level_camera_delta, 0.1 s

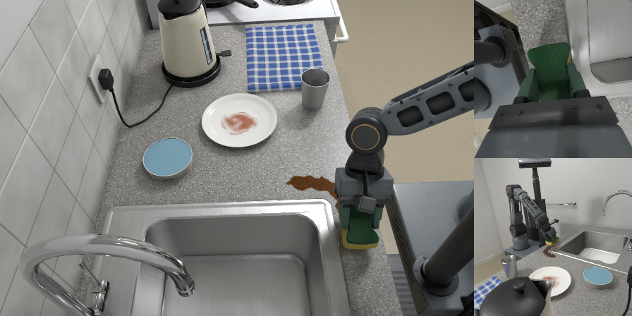R 203 671 373, -1 89 -45, -100 0 2, 47. Camera 724, -5 78 63, 100 6 0

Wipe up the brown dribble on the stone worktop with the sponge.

R500500496499499499498
